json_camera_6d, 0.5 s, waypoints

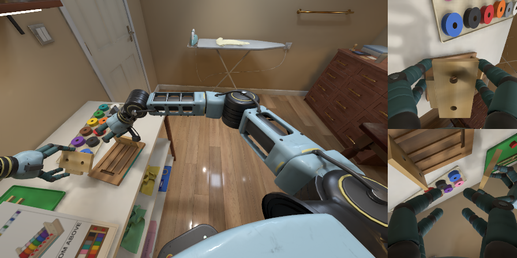R -331 20 514, -73 44 53, -39 37 -85, 32, tips 18 -24 131, 19 24 131, -19 24 131, -19 -24 131. L -496 121 496, 16 11 98, 14 -99 9, 66, tips 19 44 131, 19 -38 132, -19 -49 131, -19 45 131. Base. Camera 1362, 0 -68 -74
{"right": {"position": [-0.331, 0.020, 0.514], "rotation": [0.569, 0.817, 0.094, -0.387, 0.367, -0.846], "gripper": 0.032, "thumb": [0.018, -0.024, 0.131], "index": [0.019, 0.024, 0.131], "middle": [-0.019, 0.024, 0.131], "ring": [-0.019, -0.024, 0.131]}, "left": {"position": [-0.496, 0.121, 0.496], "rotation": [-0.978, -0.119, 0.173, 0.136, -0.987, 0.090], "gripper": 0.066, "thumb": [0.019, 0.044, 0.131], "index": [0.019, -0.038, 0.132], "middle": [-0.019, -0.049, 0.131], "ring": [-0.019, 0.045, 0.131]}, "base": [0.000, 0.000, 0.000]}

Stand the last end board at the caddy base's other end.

{"right": {"position": [-0.332, 0.042, 0.480], "rotation": [0.493, 0.867, -0.069, -0.401, 0.156, -0.903], "gripper": 0.032, "thumb": [0.018, -0.025, 0.130], "index": [0.019, 0.024, 0.130], "middle": [-0.019, 0.024, 0.131], "ring": [-0.019, -0.024, 0.131]}, "left": {"position": [-0.439, 0.074, 0.513], "rotation": [-0.875, -0.353, 0.331, 0.277, -0.926, -0.257], "gripper": 0.049, "thumb": [0.019, 0.038, 0.131], "index": [0.019, -0.033, 0.131], "middle": [-0.019, -0.032, 0.131], "ring": [-0.019, 0.034, 0.131]}, "base": [0.000, 0.000, 0.000]}
